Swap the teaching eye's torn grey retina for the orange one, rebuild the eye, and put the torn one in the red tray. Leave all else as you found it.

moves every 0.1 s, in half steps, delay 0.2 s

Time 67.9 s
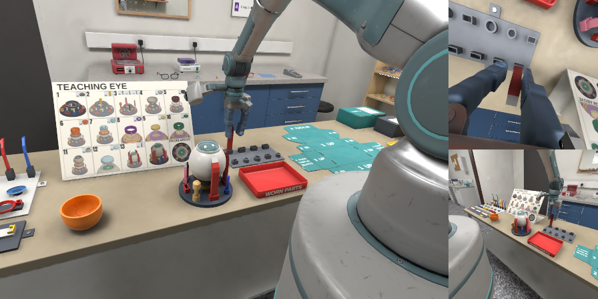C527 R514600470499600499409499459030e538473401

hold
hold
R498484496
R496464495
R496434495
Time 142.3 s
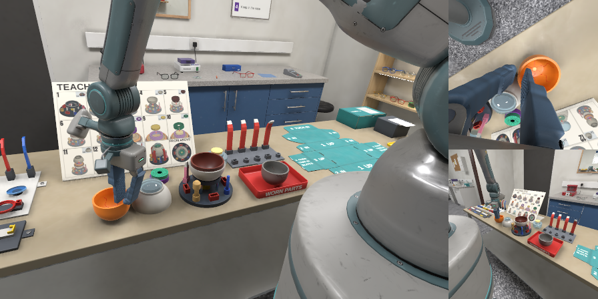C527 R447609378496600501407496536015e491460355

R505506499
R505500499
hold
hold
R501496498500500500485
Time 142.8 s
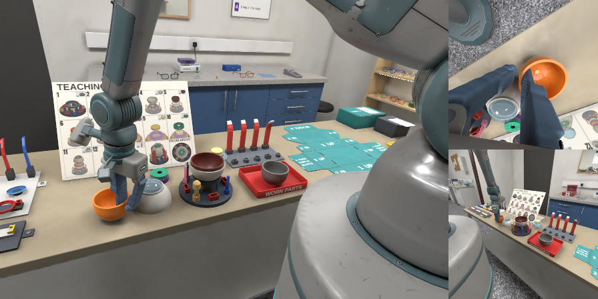C527 R448611378496600501407496536015e490462355

hold
hold
R503498499
hold
hold
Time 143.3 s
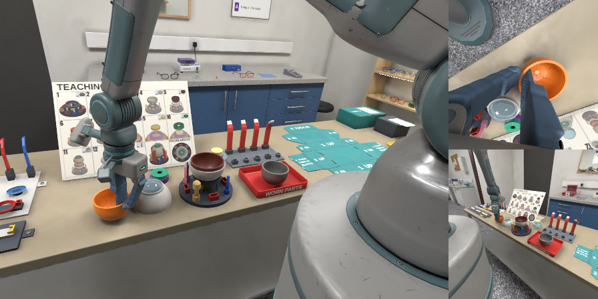C527 R447611378496600501407496536005e490462355

hold
hold
R503484499
R504466500502498501500
R514440508502490501500
R526422515500482500500
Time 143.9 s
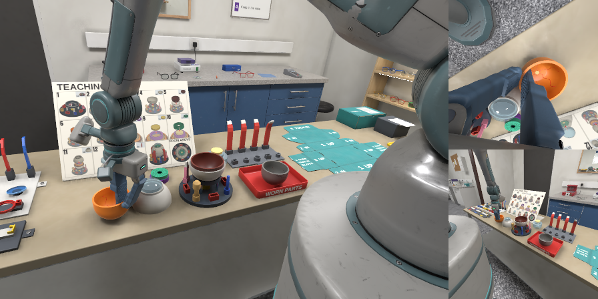C527 R448607378495600501406495534005e491460354

R544418528500478500500
R560426539500474500500
R570438547500472500500
R577446551498472499500
R580456553500474500500
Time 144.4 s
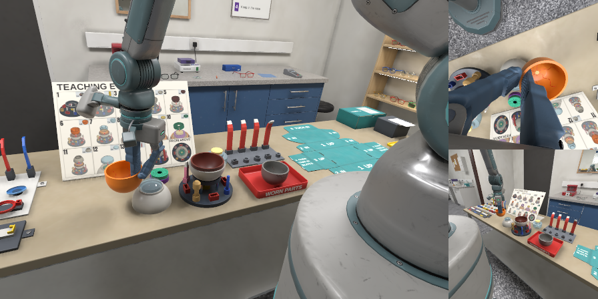C527 R460590386495600501401495514005e505444356

R584462555500472500500
R584470555501472498500
R585474556501472498500
R587480557501472498500
R586484559500472500500
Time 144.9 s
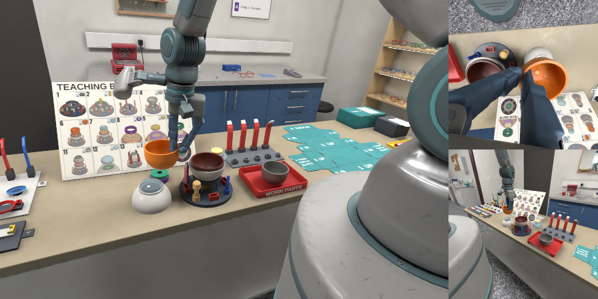C527 R481581401495600499401494488005e521436363

R584492558500474500500
R582500554501476498500
R567508543501478498500
R548514532501482498500
R523516516500488500500
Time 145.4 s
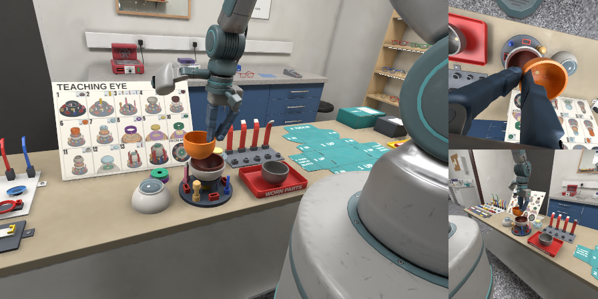C527 R502580415495600497406494465005e533436371

R503516502500494500500
hold
R500502496
hold
hold
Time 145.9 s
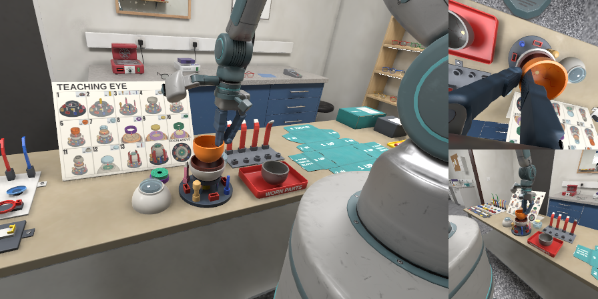C527 R505583417495600497409494460005e534438374

hold
hold
R499498497
hold
R499498497
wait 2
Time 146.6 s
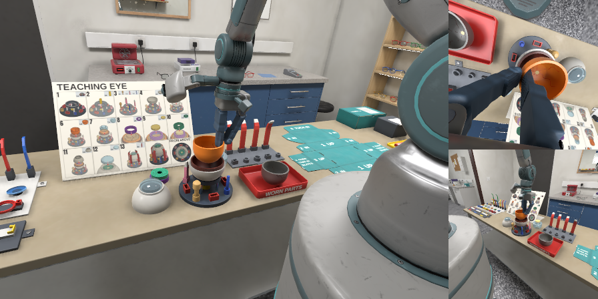C527 R505584417495600497409494460005e533438374

R501496498
R501504498
R500520500500498500500
R502534501
R502540501
R501536498
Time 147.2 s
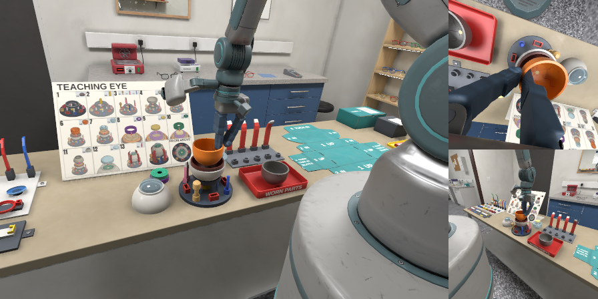C527 R505588417496600496409494459005e532441376

R502528497
R501518498
R501512498
R501504498502500501510
R501500498502500501508
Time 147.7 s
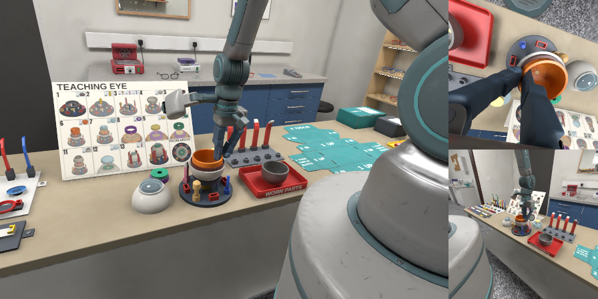C527 R505596417495600496409494459005e530446380

hold
hold
hold
R501496498
hold
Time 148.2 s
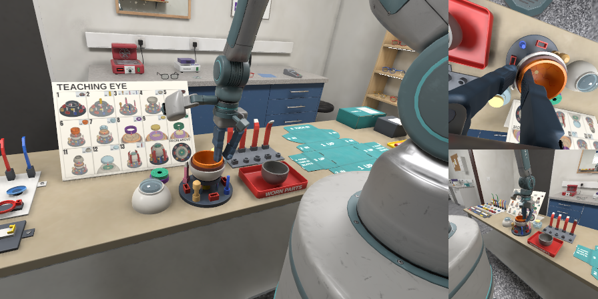C527 R505596417495600497409494459014e530446380

hold
R501498498
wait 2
R501486498
R499472497
R499462497
R501462503
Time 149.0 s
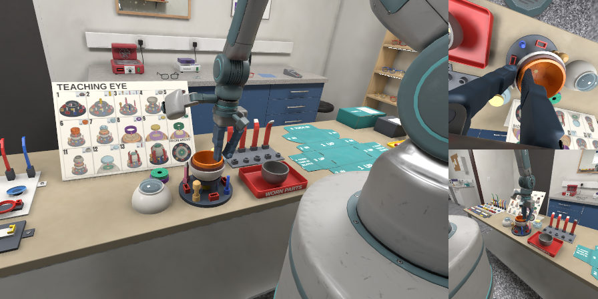C527 R504593417495600497409494459014e530444379

R497470521
R489482542499500502521
R483496566
R478508582498500503540
R476520585498500503534
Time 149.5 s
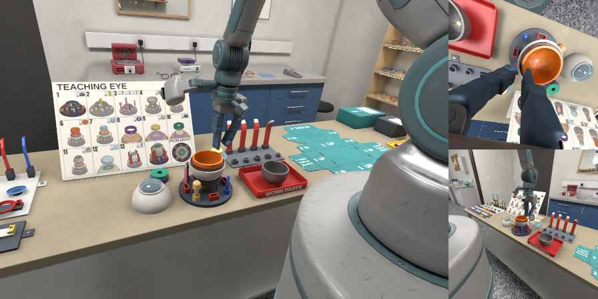C527 R502587426494600497409493459022e532444380

R476530581
R482538563501500503500
R488540541501500503500
R495532516
R498522499
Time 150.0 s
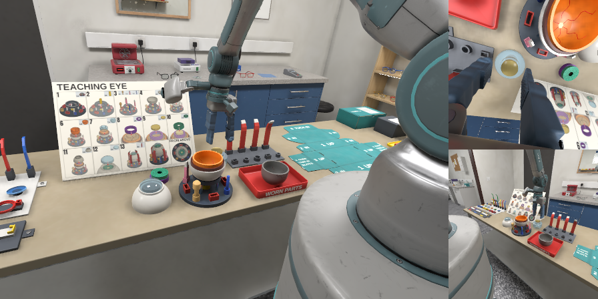C527 R497596445492600495409491459056e530460391

R501510494
hold
hold
hold
R500512500
R500528500499502502500
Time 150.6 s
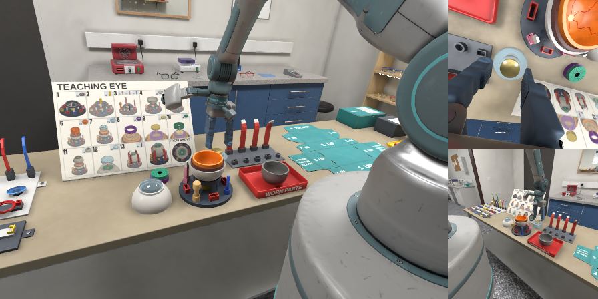C527 R497600445492600495409491459056e529462392

R501532498
R504526500
R504516500
R504508498
R503500499
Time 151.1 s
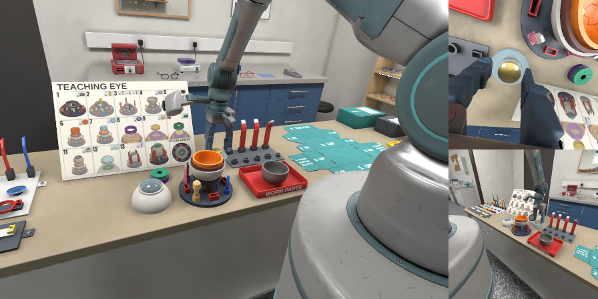C527 R497607445491599495409490460056e529467395

hold
R501498498502500501493
hold
hold
hold
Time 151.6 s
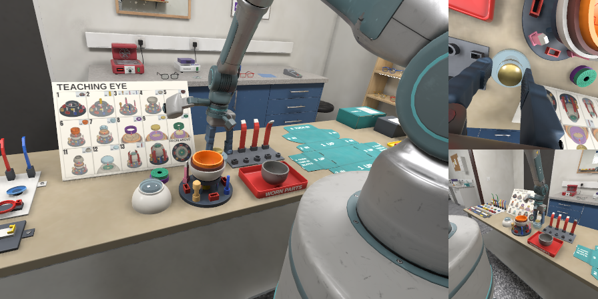C527 R497608445491599495409490460055e529467395

R501498498500500500492
hold
hold
hold
R501498498500500500493
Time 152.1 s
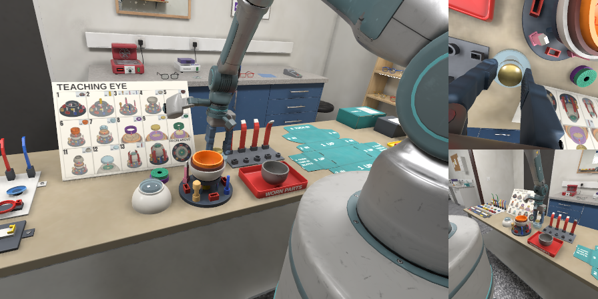C527 R497608445491599495409490460047e529467395

R501498498500500500504
hold
hold
hold
hold
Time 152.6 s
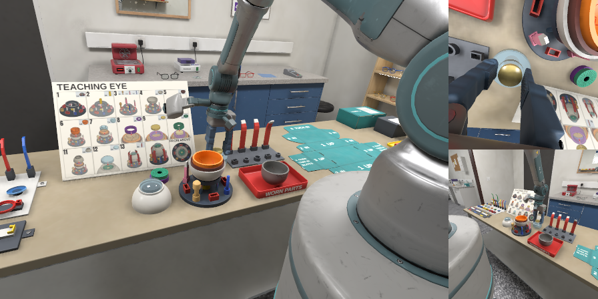C527 R497608445491599495409490460047e529467395

hold
R501482498
R500460496
R499428490
R499404481
R496392467
R492396449
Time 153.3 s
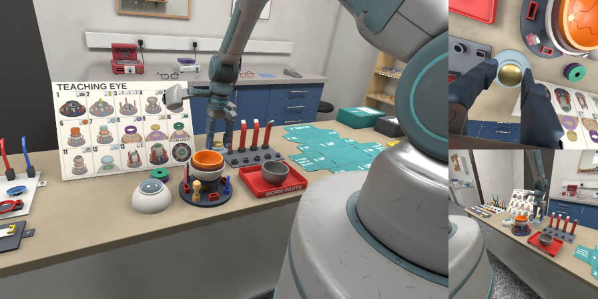C527 R497595444491599496409490460047e531457390

R487410430
R485424418
R485444406498498499500
R485464399
R486490411
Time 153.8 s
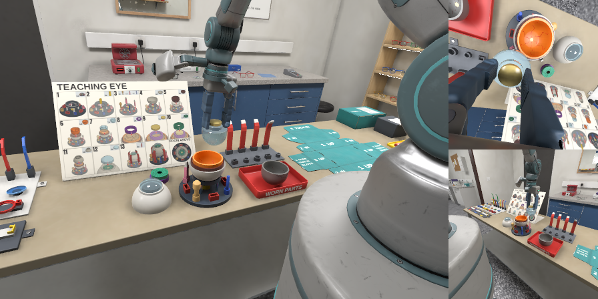C527 R493573425491599496409490460047e532437372

R491512432
R496524463
R500524488500500500500
R503514499
hold
